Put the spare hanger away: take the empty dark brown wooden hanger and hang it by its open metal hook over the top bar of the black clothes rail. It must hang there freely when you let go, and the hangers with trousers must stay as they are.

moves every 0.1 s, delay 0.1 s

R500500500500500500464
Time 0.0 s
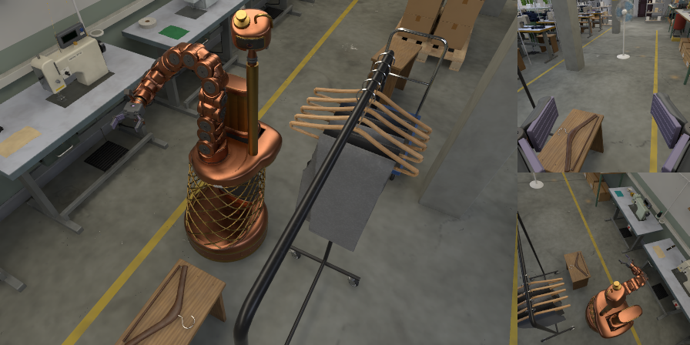C548 R365735519485507401401501515096e418692587

R495499496499500501500
R487498491498500502500
R477499484497500503500
R469501476497501504500
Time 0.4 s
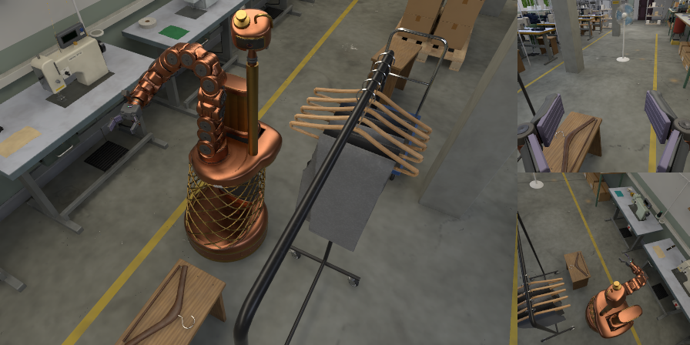C548 R361735516485504401401499515082e415692588

R465503468496502503500e460514499
R465507463496502502500e458516493
R467512460497503501500e459518488
R470515459e462518484
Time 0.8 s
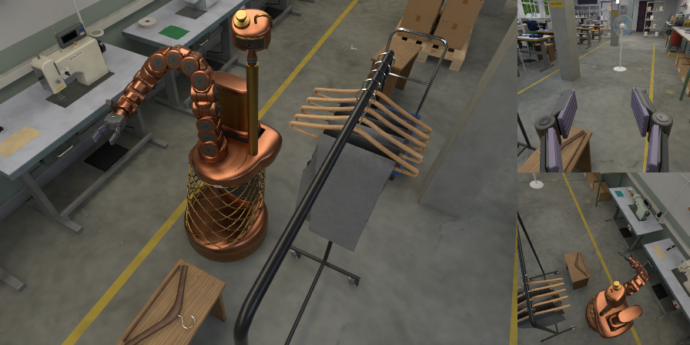C548 R346737502485498401401496515060e397698587

R475518458500503500500e465518480
R478522456500504499500e468519476
R483526455501504498500
R487529456503503498500
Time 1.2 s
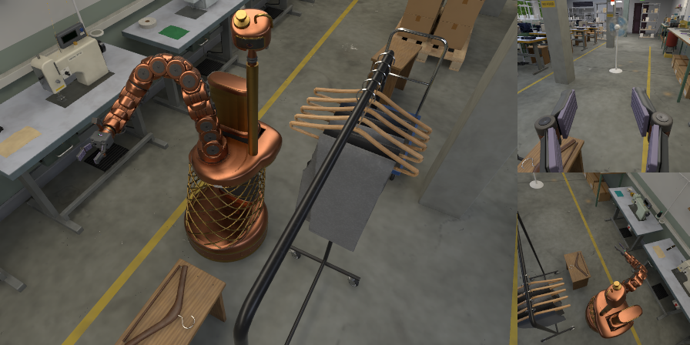C548 R336745483482498402402497518060e380706578

R491530457503502498500
R495531457504502497500e482518465
R499533457505502497500e486517463
R502535458505502497500e488518463
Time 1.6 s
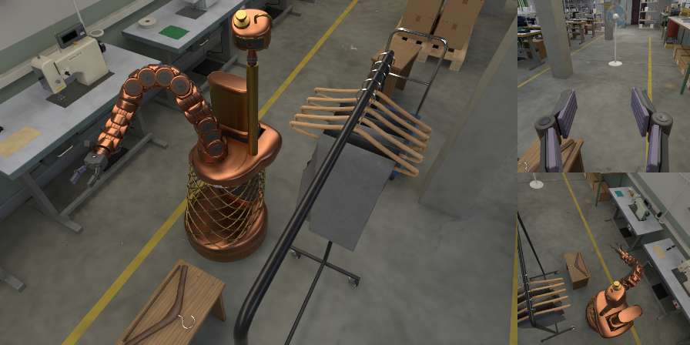C548 R332758463481503402402499519060e370715564

R505536460505502497500e491518462
R509538460506501497500
R512539462507500498500
R514539464507500498500
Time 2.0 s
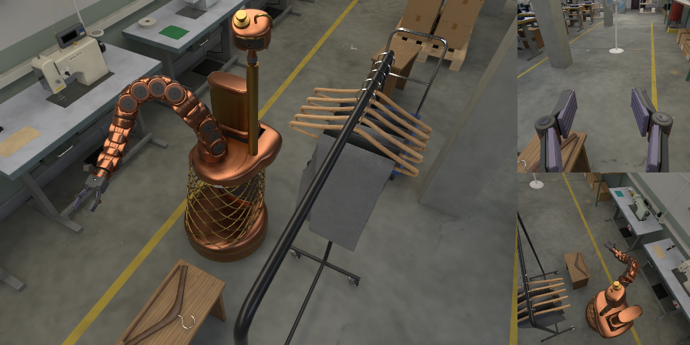C548 R335774446481512403402502520060e365723547

R516539466508500498500
R518539467508500498500
R521539469508500498500e508514459
R524542471508499497500e510514459
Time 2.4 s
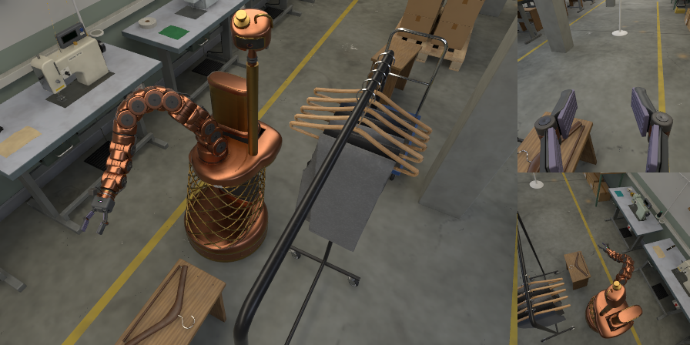C548 R342791431482522404402503519060e365730531

R526542473509499498500
R527541475509499498500
R530541477509498498500
R531542479509498499500
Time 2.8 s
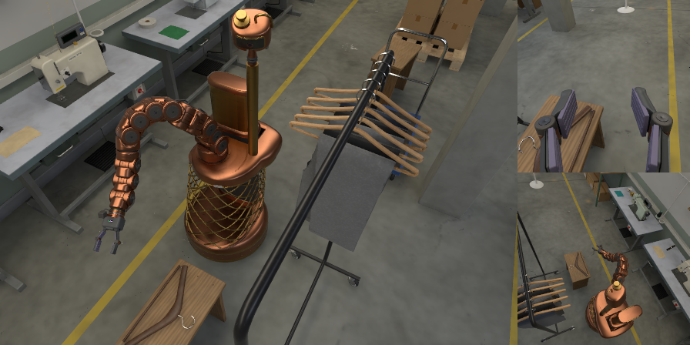C548 R353809419485535407402504517060e370737514

R532541481509498499500
R533540483509498499500
R533541486509498499500
R535541488509497499500
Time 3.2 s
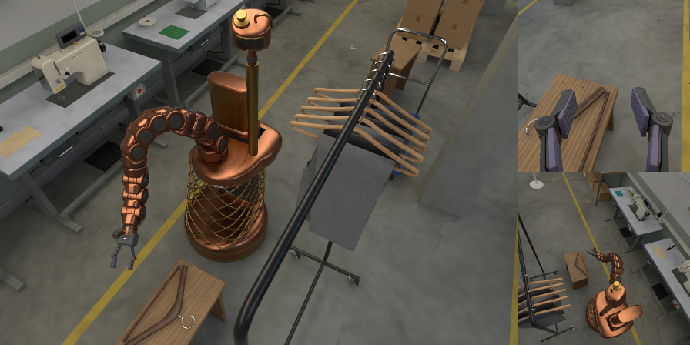C548 R367827411489546412401503514060e377744499

R536540490509497500500
R537539492510497500500
R537540495510496500500
R538540498510496500500
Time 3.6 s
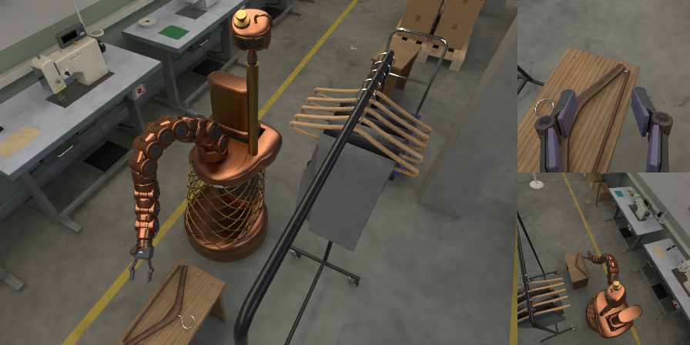C548 R383844407494558419400502509060e387752486

R538539500510497500500
R539538501510496500500
R537536503509496500500
R535533504508496501500
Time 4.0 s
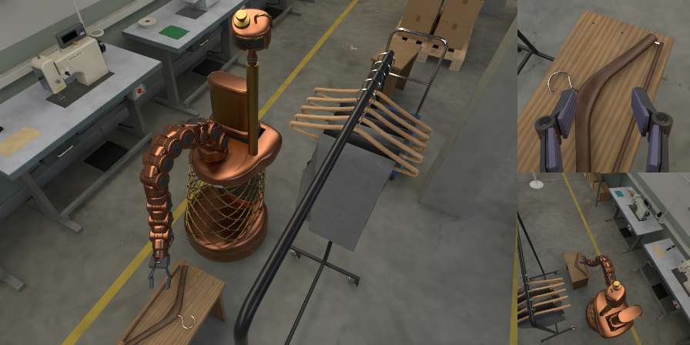C548 R397859407498568427400501504060e400760475

R529527505507497501500
R522521505506498500500
R514513504504498500500
hold
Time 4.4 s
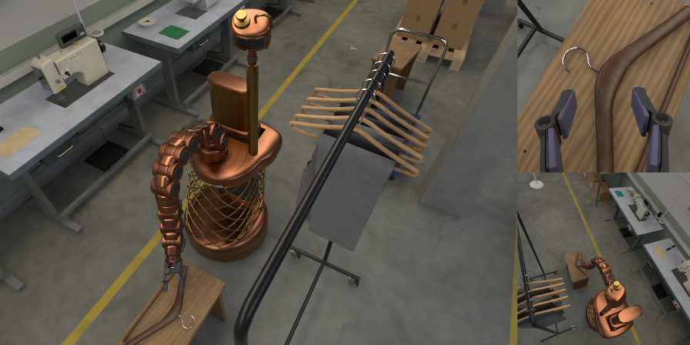C548 R411872409501576435400500499060e410767469

hold
hold
hold
R500508499
R500517499
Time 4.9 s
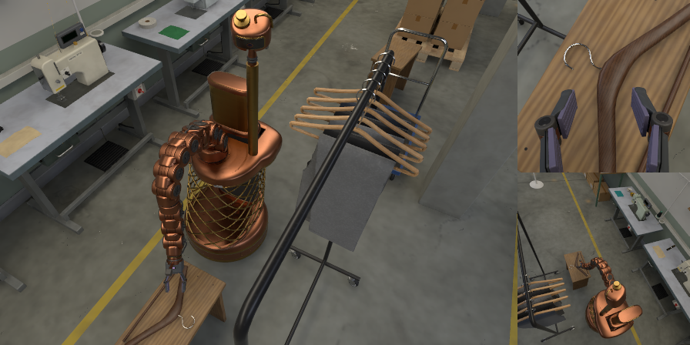C548 R412873410501576436400500498060e411767468

R500527498
R499532497
R500536498
R500534499
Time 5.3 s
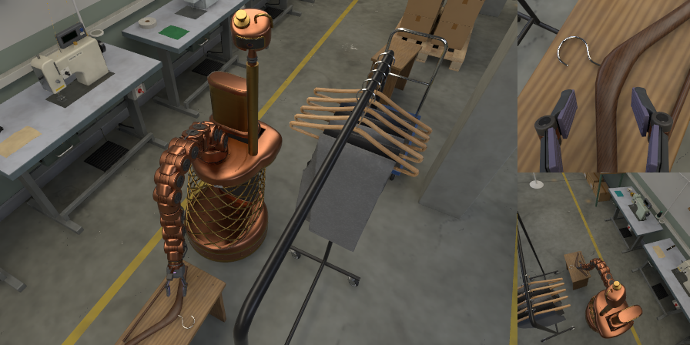C548 R411884408501577436400500498060e411777465

R499528500
R499522501
R500514501e498515503
R500511501e499512503
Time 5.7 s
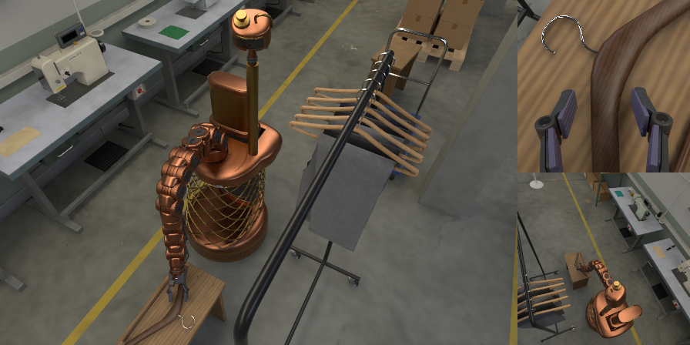C548 R411896408501577436400500498060e411790463

Re500507503
R500502500
hold
R500500500500501500460
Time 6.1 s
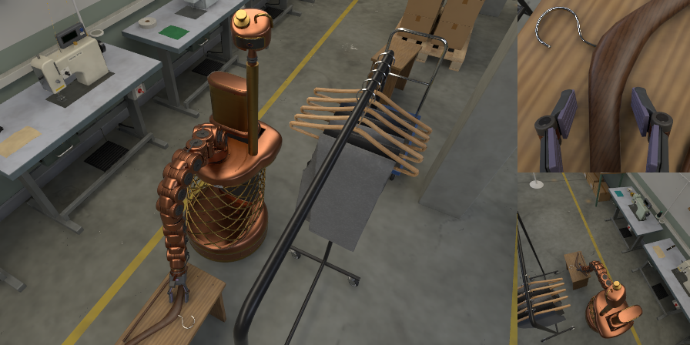C548 R411899408501576436400500498060e411793465

R500499500500500500460
R500499500500500500460
R500500500500500500460
R500500500500500500460
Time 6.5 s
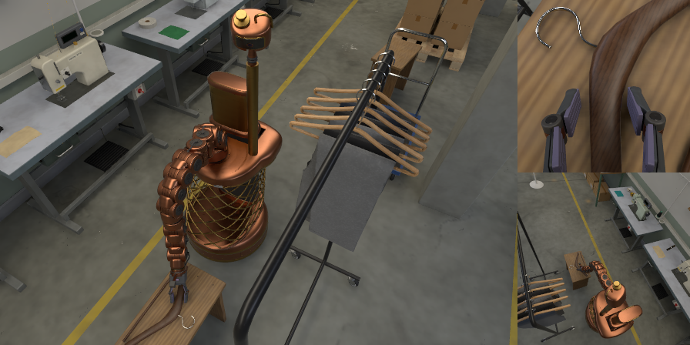C548 R411899408501576436400500499047e411793465

R500500500500500500461
hold
hold
hold
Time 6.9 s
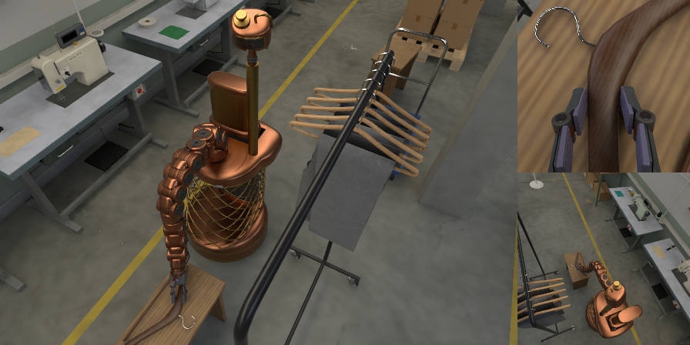C548 R411899408501576436400500499037e411793465

hold
R500499500
R500495500e500495500
R500488500e500488499
R500481500e500482500
R499477500e499477501
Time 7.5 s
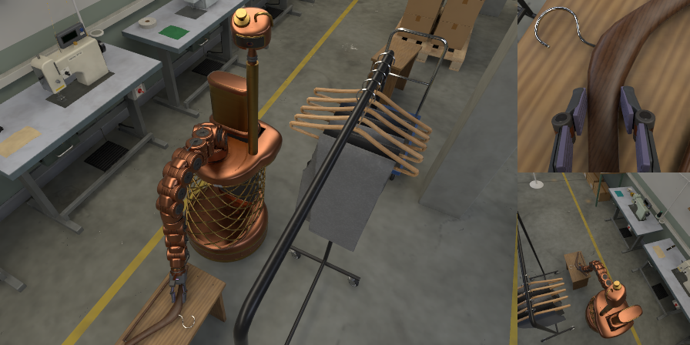C548 R411896408501577436400500499037e411790464

R499475500e499476501
R499478500e500478500
R500479500e500479500
R500481500e500481500
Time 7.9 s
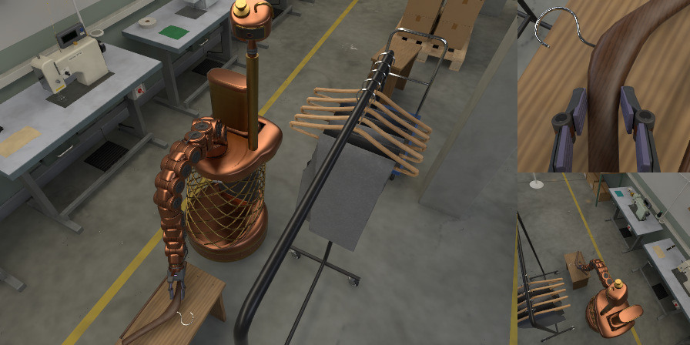C548 R411886408501577436400500499037e411780465

R500484500e500484500
R500486500e500485500
R500482501e500483501
R500479500e500480501
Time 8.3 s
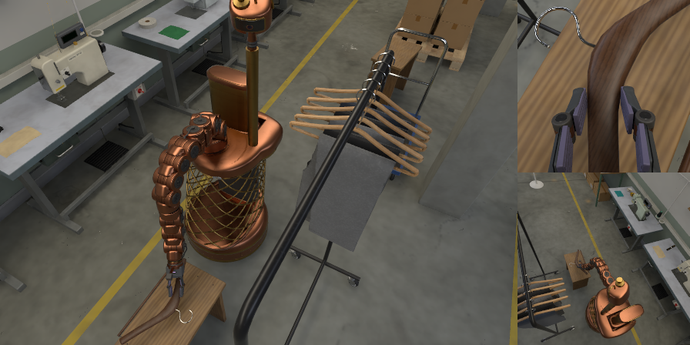C548 R411879408501577436400500499037e411773464

R500481500e500481501
R500483500e501483500
R500481500e501482500
R500478500e500478500
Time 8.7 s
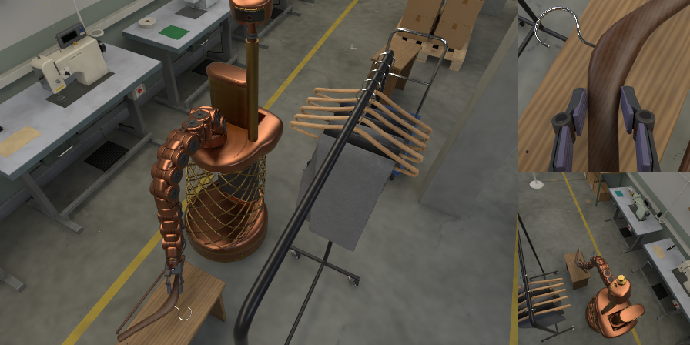C548 R411871408501577436400500499037e411764465

R500481500e500481500
R499484500e500484500
R499483500e500483500
R500484501e502484498
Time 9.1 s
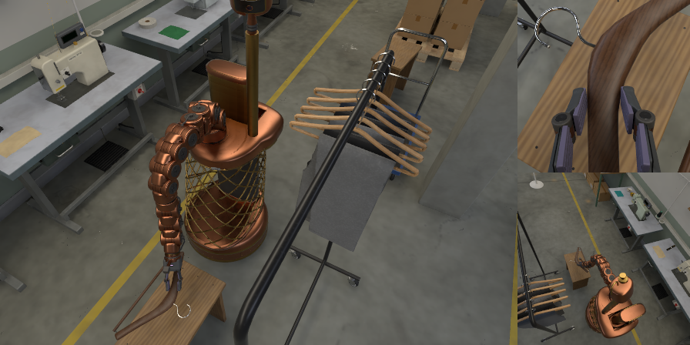C548 R411863408501577436400500499037e411756465

R500489500
hold
R500498500
hold
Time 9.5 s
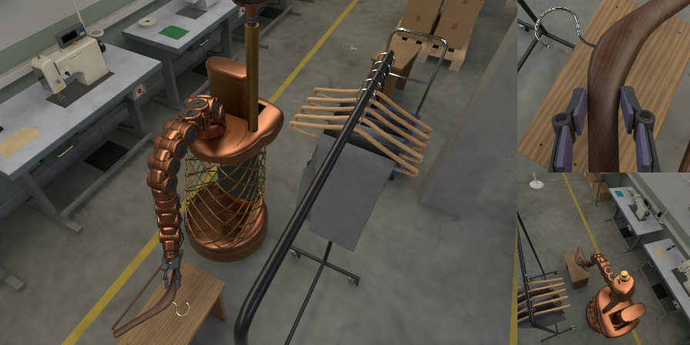C548 R411858408501577436400500499037e411752464

hold
hold
R502489500500499499500
R506478500500499498500
R513468500500498496500e496472508
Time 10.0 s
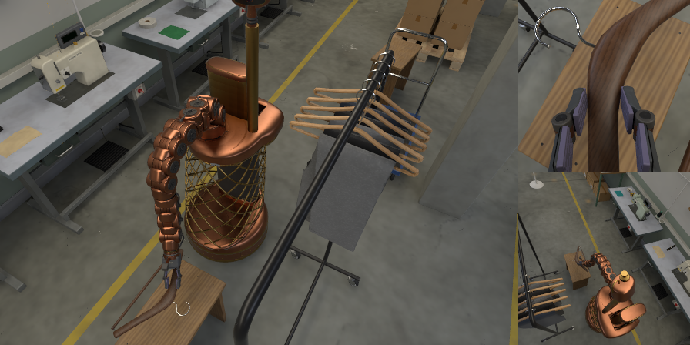C548 R412856408502577436400501498037e410750465

R522462499500496494500
R529458500501495492500
R533458500501494490500
R536456499500494490500
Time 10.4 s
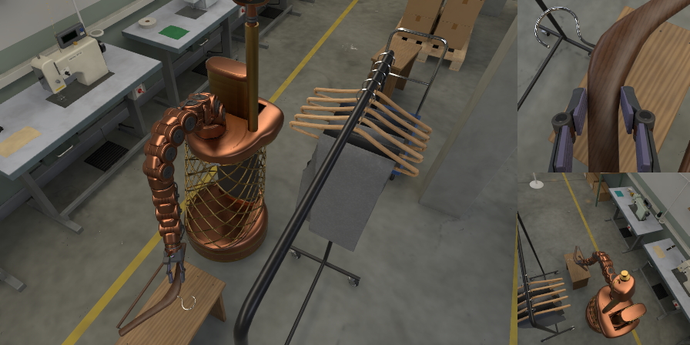C548 R420841408510577437401509494037e410736468

R538459499501494489500
R539459499501493488500
R539460500500492487500
R540459500500492487500
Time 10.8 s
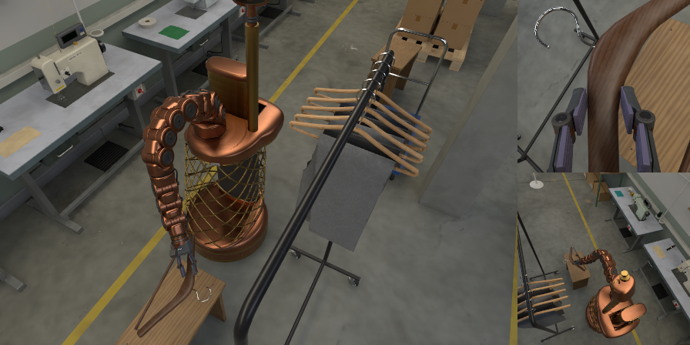C548 R436823408528574439404524486037e412721470

R541461501501492486500
R542462501501492485500
R540461502501492485500
R541460501501491485500
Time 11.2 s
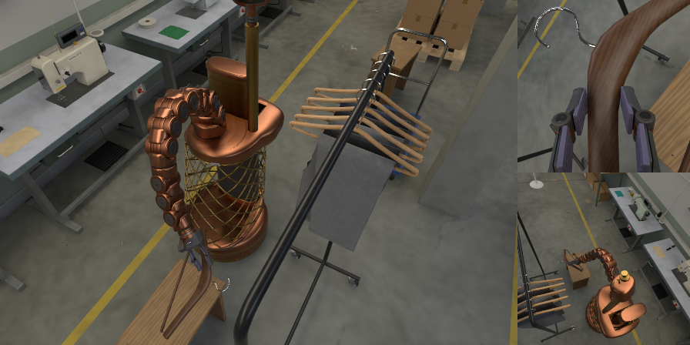C548 R453806407548568444413543477037e418710470

R540460501501491485500
R540461501501492484500
R540460501501492484500
R540460500500491484500
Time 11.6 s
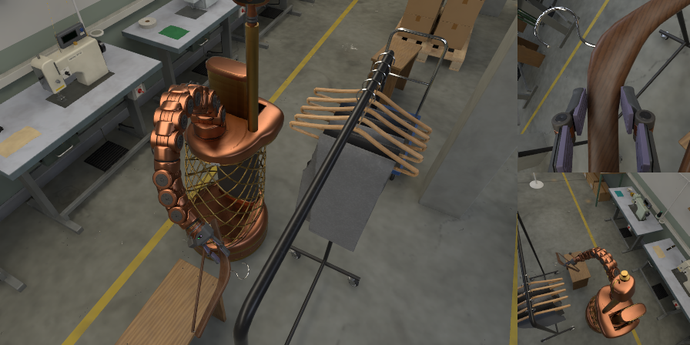C548 R471789408567556452427561468037e424703470

R540460500500491484500
R539460501501492483500
R539459501501492483500
R538459500500492484500
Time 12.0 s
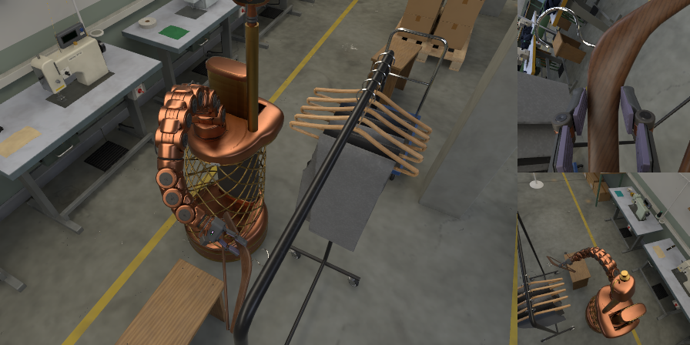C548 R488772408584540463447576462037e429700468

R539459500500492484500
R538459501501492484500
R537457501501492484500
R536456500500493485500
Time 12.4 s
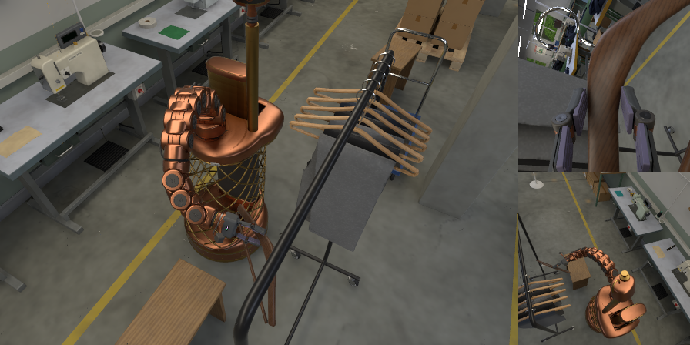C548 R505754408594520474470586458037e435700465

R536456501500493485500
R535456501501493486500
R534455500501493486500
R533455500501494487500
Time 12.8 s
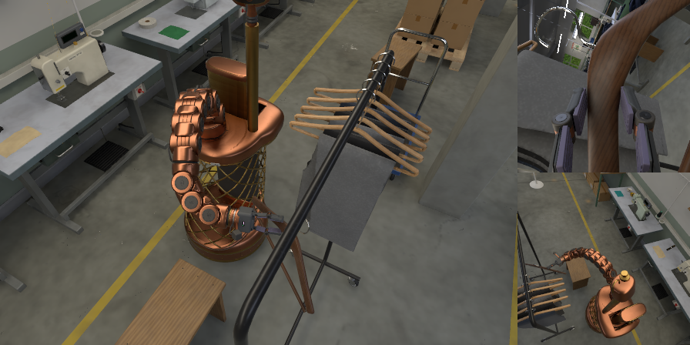C548 R520736408599501486493590457037e442700462

R532455500501495487500
R531453501500495488500
R530453501500495489500
R527451500501496490500
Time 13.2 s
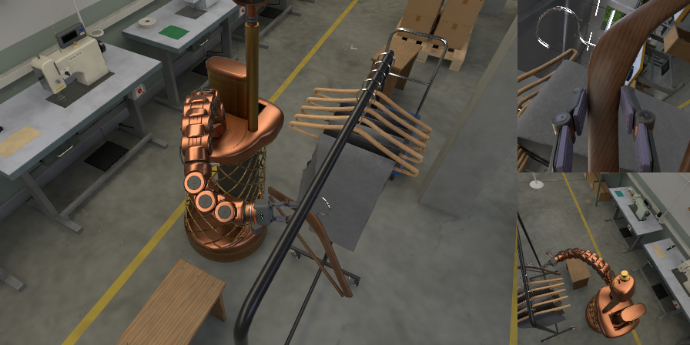C548 R535716408599484495512590459037e452700460

R525450500501496491500
R522448501500497492500
R520447501500499494500
R516447501
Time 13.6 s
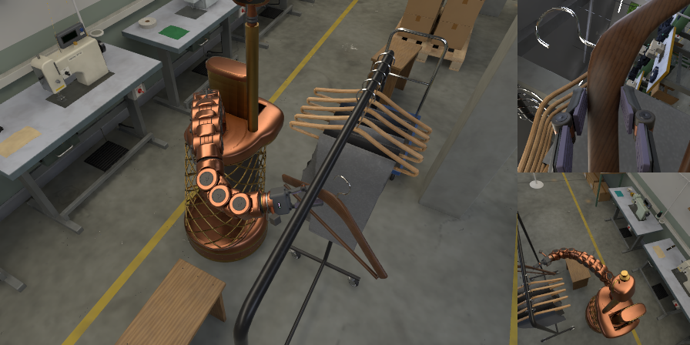C548 R546695408596473501526588461037e461698460

R513447501
R508450501
R505454500
R502461500
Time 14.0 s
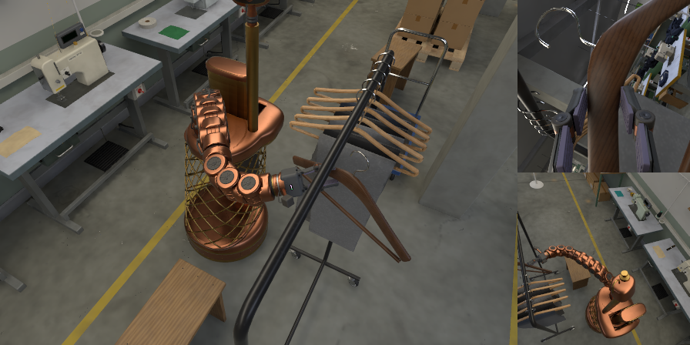C548 R552673408596471502527588461037e466691461

R501466501
R500472500
R499480499
R499488500
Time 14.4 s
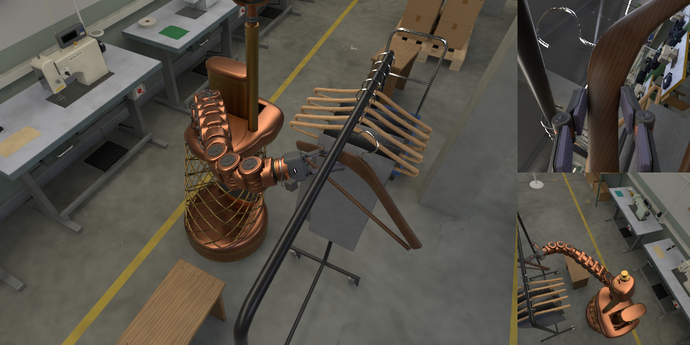C548 R553659408596471501527588461037e468690460

hold
hold
hold
R499499501500500499500
